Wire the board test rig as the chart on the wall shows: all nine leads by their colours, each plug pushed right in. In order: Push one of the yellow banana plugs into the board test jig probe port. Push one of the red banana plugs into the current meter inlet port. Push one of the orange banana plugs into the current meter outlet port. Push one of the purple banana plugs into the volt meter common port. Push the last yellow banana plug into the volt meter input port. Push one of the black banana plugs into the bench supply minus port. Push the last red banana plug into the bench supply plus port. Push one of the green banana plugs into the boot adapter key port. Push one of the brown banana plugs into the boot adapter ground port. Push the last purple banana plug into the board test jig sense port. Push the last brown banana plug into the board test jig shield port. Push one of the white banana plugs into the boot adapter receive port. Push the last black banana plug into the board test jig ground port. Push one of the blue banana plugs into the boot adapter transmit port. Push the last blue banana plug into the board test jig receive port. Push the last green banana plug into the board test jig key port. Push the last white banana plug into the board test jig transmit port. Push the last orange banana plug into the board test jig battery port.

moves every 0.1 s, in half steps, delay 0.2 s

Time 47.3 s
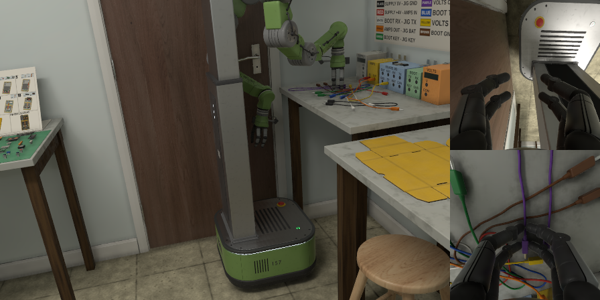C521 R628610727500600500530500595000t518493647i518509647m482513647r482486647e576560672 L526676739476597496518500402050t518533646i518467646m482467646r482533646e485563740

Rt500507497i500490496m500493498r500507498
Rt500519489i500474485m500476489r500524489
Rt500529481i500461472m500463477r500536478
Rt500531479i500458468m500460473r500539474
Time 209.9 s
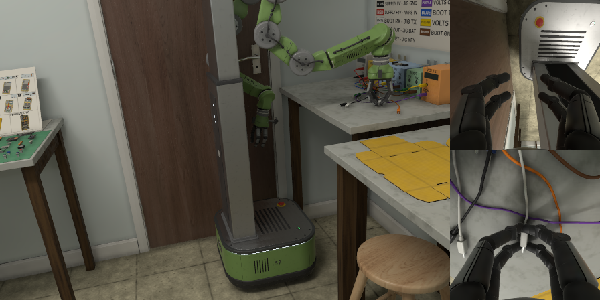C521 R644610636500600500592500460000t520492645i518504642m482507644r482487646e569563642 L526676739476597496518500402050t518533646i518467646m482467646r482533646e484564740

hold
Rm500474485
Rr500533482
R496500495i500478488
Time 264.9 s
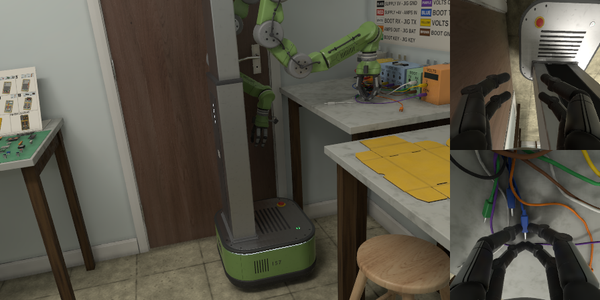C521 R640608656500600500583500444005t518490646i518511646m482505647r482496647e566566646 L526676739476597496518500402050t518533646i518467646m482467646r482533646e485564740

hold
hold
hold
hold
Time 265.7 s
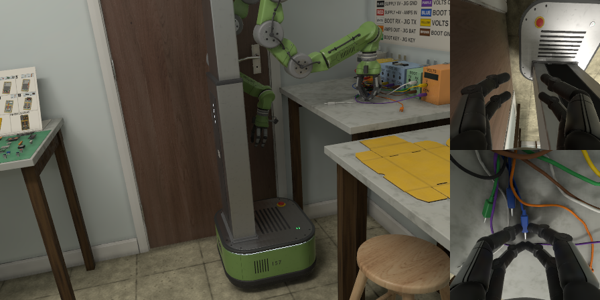C521 R640608656500600500583500444005t518490646i518511646m482505647r482496647e566566646 L526676739476597496518500402050t518533646i518467646m482467646r482533646e485564740

hold
hold
hold
hold
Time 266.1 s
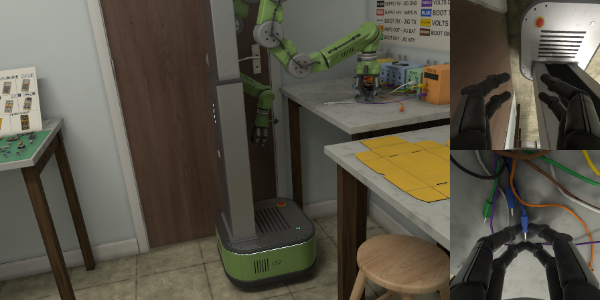C521 R640608656500600500583500444005t518490646i518511646m482505647r482496647e566566646 L526676739476597496518500402050t518533646i518467646m482467646r482533646e485564740

hold
R497498497
R494498492
R493498488
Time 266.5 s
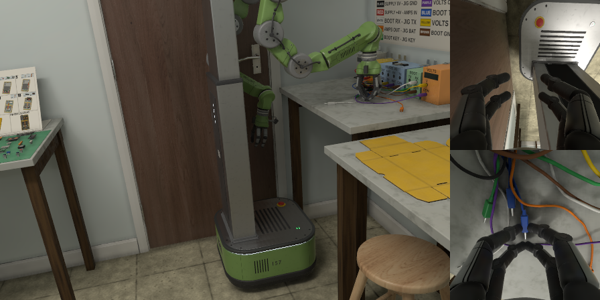C521 R640608656500600500583500444005t518490646i518511646m482505647r482496647e567566646 L526676739476597496518500402050t518533646i518467646m482467646r482533646e485564740

R491498489
R491498489
R491498489
R491498489
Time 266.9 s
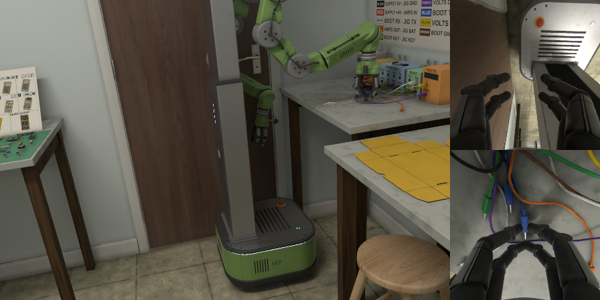C521 R638608654500600500583500444005t518490646i518511646m482505647r482496647e565567646 L526676739476597496518500402050t518533646i518467646m482467646r482533646e485564740

R493498488
R493498488
R491498489
R491500489
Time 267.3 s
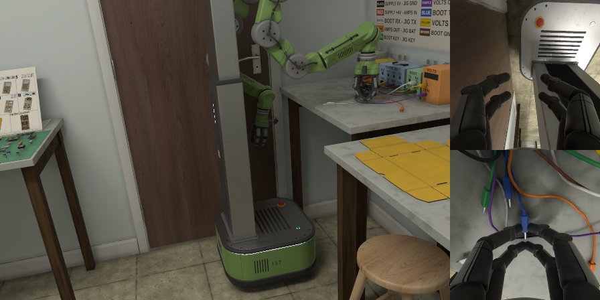C521 R637607652500600500583500444005t518490646i518511646m482505647r482496647e564567645 L526676739476597496518500402050t518533646i518467646m482467646r482533646e485564740

R491500489
R491500489
R493500488
R493500488
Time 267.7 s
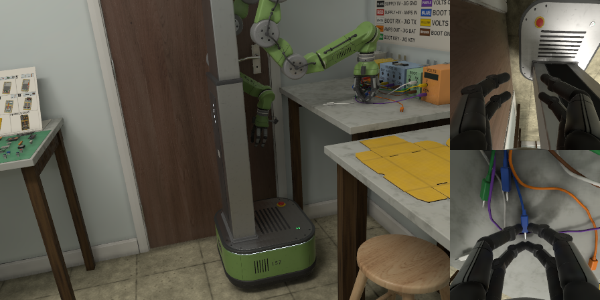C521 R635607650500600500583500444005t518490646i518511646m482505647r482496647e562567645 L526676739476597496518500402050t518533646i518467646m482467646r482533646e485564740

R491498489
R491498489
R493498488
R493500488
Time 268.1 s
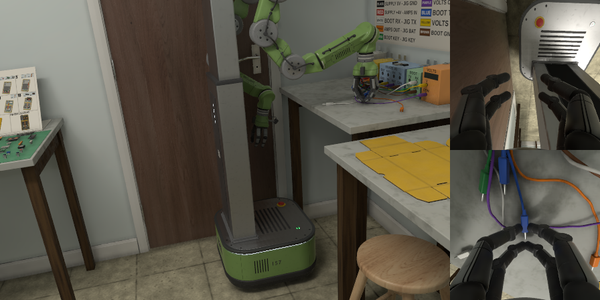C521 R634607648500600500583500444005t518490646i518511646m482505647r482496647e560567645 L526676739476597496518500402050t518533646i518467646m482467646r482533646e485564740

R494500492
R496500495
hold
hold
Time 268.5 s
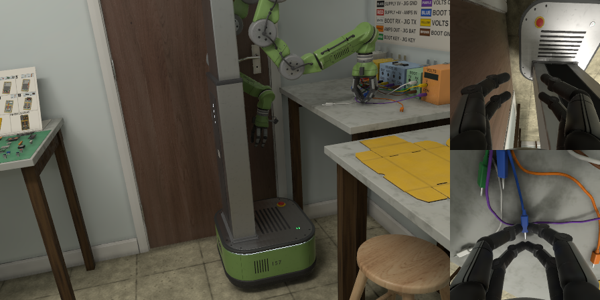C521 R633607647500600500583500444005t518490646i518511646m482505647r482496647e559567644 L526676739476597496518500402050t518533646i518467646m482467646r482533646e485564740

hold
hold
hold
hold
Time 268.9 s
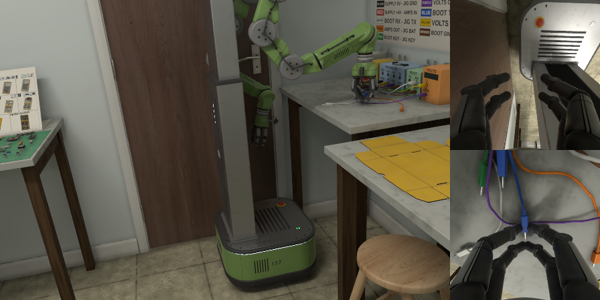C521 R632607646500600500583500444005t518490646i518511646m482505647r482496647e559567644 L526676739476597496518500402050t518533646i518467646m482467646r482533646e485564740

hold
hold
hold
hold
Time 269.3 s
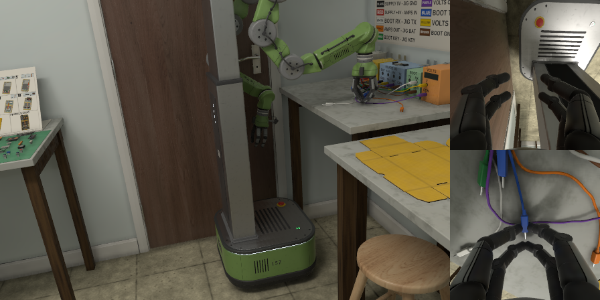C521 R632607646500600500583500444005t518490646i518511646m482505647r482496647e559567644 L526676739476597496518500402050t518533646i518467646m482467646r482533646e485564740

hold
hold
hold
hold
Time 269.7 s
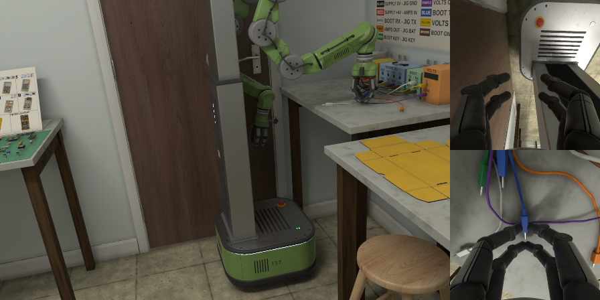C521 R632607646500600500583500444005t518490646i518511646m482505647r482496647e559567644 L526676739476597496518500402050t518533646i518467646m482467646r482533646e485564740

hold
hold
hold
hold
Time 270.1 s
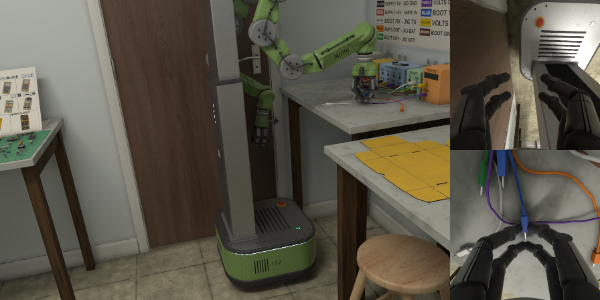C521 R632607646500600500583500444005t518490646i518511646m482505647r482496647e559567644 L526676739476597496518500402050t518533646i518467646m482467646r482533646e485564740

hold
hold
hold
hold
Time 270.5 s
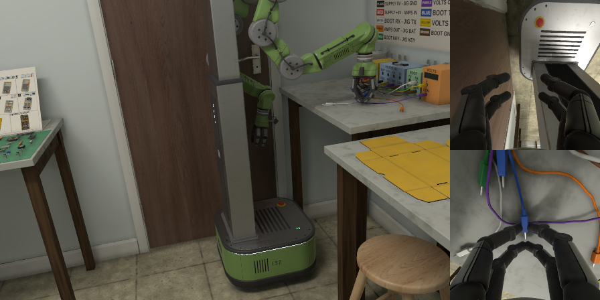C521 R632607646500600500583500444005t518490646i518511646m482505647r482496647e559567644 L526676739476597496518500402050t518533646i518467646m482467646r482533646e485564740

hold
hold
hold
hold
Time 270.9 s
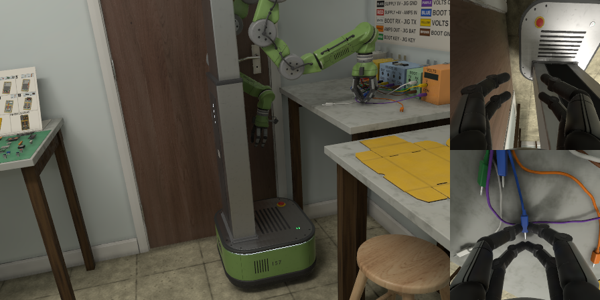C521 R632607646500600500583500444005t518490646i518511646m482505647r482496647e559567644 L526676739476597496518500402050t518533646i518467646m482467646r482533646e485564740

hold
hold
hold
hold
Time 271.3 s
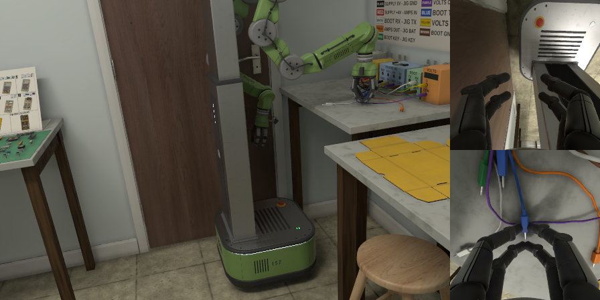C521 R632607646500600500583500444005t518490646i518511646m482505647r482496647e559567644 L526676739476597496518500402050t518533646i518467646m482467646r482533646e485564740

hold
hold
hold
hold
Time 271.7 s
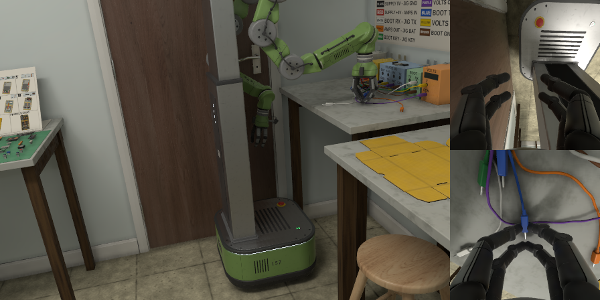C521 R632607646500600500583500444005t518490646i518511646m482505647r482496647e559567644 L526676739476597496518500402050t518533646i518467646m482467646r482533646e485564740

hold
hold
hold
hold
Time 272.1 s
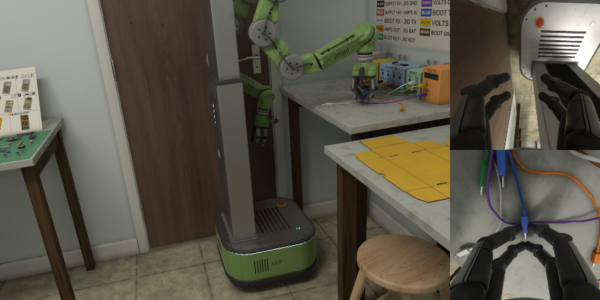C521 R632607646500600500583500444005t518490646i518511646m482505647r482496647e559567644 L526676739476597496518500402050t518533646i518467646m482467646r482533646e485564740

hold
hold
hold
hold
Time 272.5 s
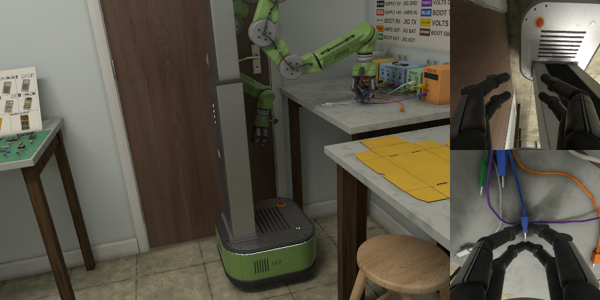C521 R632607646500600500583500444005t518490646i518511646m482505647r482496647e559567644 L526676739476597496518500402050t518533646i518467646m482467646r482533646e485564740

hold
hold
hold
hold
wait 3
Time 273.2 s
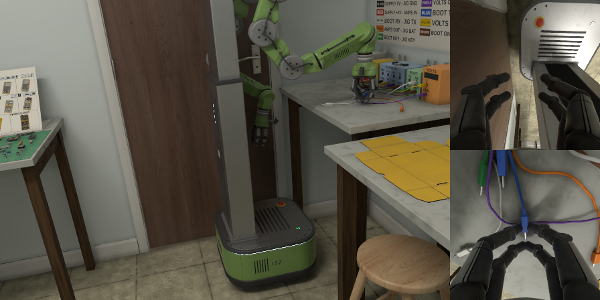C521 R632607646500600500583500444005t518490646i518511646m482505647r482496647e559567644 L526676739476597496518500402050t518533646i518467646m482467646r482533646e485564740

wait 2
R490500487
R480500474
R471500464
R471500463
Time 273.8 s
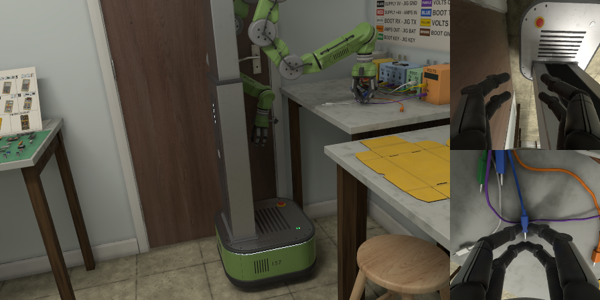C521 R632607646500600500583500444005t518490646i518511646m482505647r482496647e558567644 L526676739476597496518500402050t518533646i518467646m482467646r482533646e485564740

R477502473
R490504487
R503512503
R513514514
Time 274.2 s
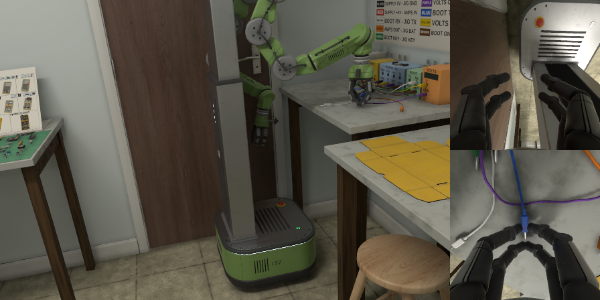C521 R626608639500600500583500444005t518490646i518511646m482505647r482496647e553567644 L526676739476597496518500402050t518533646i518467646m482467646r482533646e485564740

R510510513
hold
hold
R498500501
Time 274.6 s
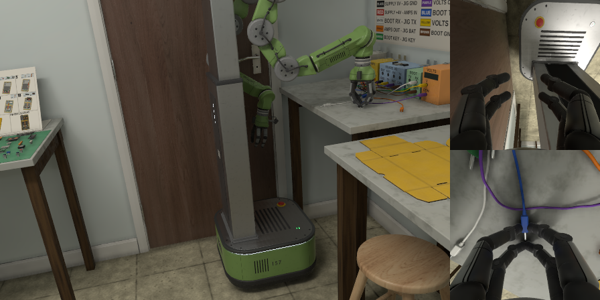C521 R628610641500600500583500444005t518490646i518511646m482505647r482496647e554568644 L526676739476597496518500402050t518533646i518467646m482467646r482533646e485564740

hold
hold
hold
hold
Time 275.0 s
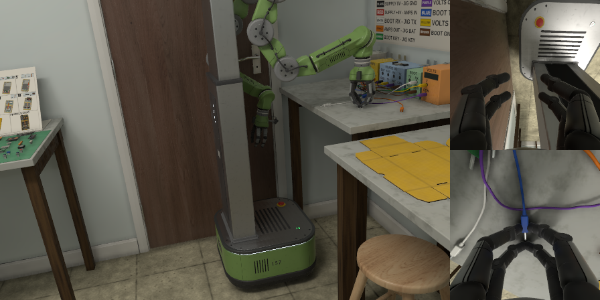C521 R628610641500600500583500444005t518490646i518511646m482505647r482496647e554568644 L526676739476597496518500402050t518533646i518467646m482467646r482533646e485564740

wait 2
Rt500520489i499470483m500469480r500531480
Rt500506498i500490497m500490496r500510496
Rt500499500i500501500m500501500r500499500
Rt500499500r500499500
Rt500499499i500501499m500501499r500499499
Rt500498499i500501499m500502499r500498499
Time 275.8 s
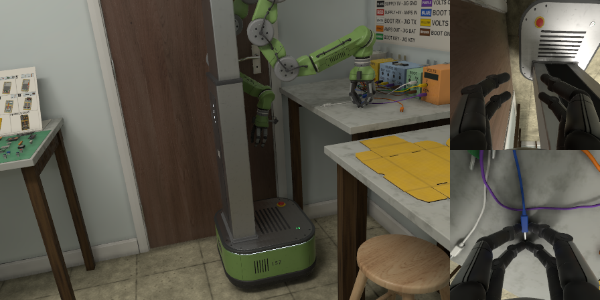C521 R628610641500600500583500444009t518488647i518513647m482507648r482494648e554568644 L526676739476597496518500402050t518533646i518467646m482467646r482533646e485564740

Rt500494500i500506500m500507500r500493500
Rt500491500i500508500m500512500r500488500
Rt500494501i500506501m500510500
Rt500499500i500501500
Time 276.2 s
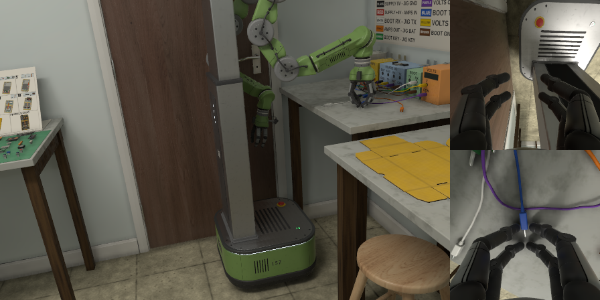C521 R628610641500600500583500444018t518483646i518517646m482511647r482489647e554568644 L526676739476597496518500402050t518533646i518467646m482467646r482533646e485564740

Rt500502500
R500498500
R500496500
R502492506
R509488516
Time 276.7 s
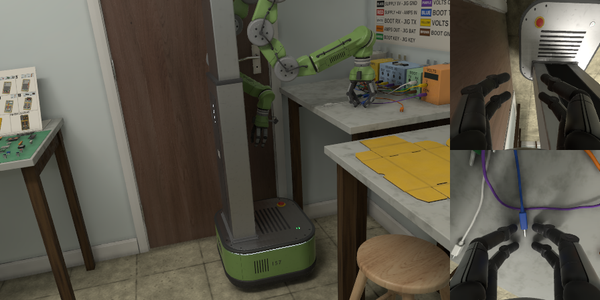C521 R628610641500600500583500444023t518481646i518520647m482519647r482481647e554568644 L526676739476597496518500402050t518533646i518467646m482467646r482533646e485564740

R523488533
R531494546
R526504539
R517512523
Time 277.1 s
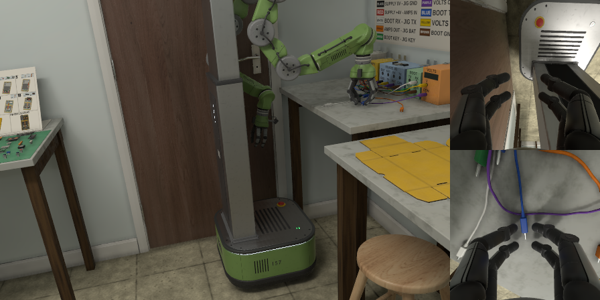C521 R629608643500600500583500444023t518481646i518519647m482519647r482481647e557567644 L526676739476597496518500402050t518533646i518467646m482467646r482533646e485564740

R507510510
hold
hold
hold
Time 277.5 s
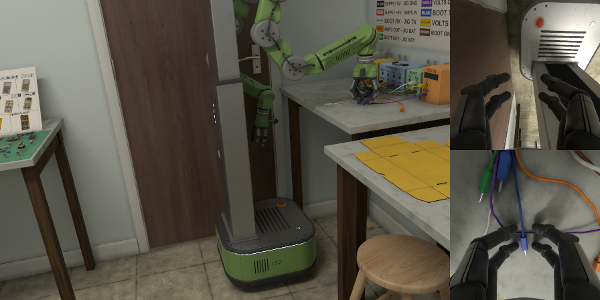C521 R634610650499600500583500444023t518481646i518519647m482519647r482481647e561568645 L526676739476597496518500402050t518533646i518467646m482467646r482533646e485564740

R505502507t501503500i500497500m500496499r500504499
R510504513t501504500i500495500m500494499r500506499
R506504508t500504500m500495500r500506500
R497504499t500504500i500495500m500496500r500505500
